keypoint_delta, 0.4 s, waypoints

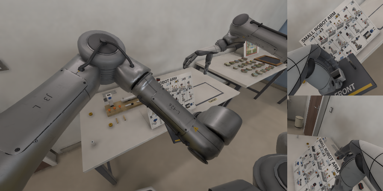R 302 285 553, -23 96 -14, -94 -17 31, 104, tips 9 -10 133, 25 112 135, 6 113 135, -11 113 131. L 185 435 270, 1 100 3, 27 3 -96, 22, tips 15 -32 134, 27 -69 135, 8 -70 136, -11 -46 60. Base. Camera 637, 0 66 75, 100 0 0

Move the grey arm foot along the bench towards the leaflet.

R501500500499500500499500500t500500500i500500500m500500500r500500500 L500495500497500515505501487t505460481i495520492m498521490r500500500 B523426519
